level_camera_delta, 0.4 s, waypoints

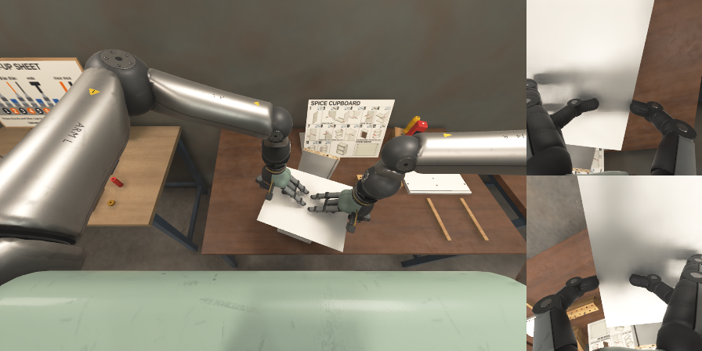R 258 609 233, -4 100 4, -93 -5 35, 40, tips 0 -30 129, 23 101 131, 0 28 130, -23 103 129. L 45 609 323, 6 100 -1, -94 6 34, 41, tips 0 30 129, 23 -103 129, 0 -28 131, -23 -103 129. Base. Head 0 57. Camera 855, 0 84 54, 100 0 0

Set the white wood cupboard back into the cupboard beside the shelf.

R509498497501500501483t500518490i500502498m500500501r500500501 L493498503499500498482t500482491i500499500m500501499r500500500 B500500500
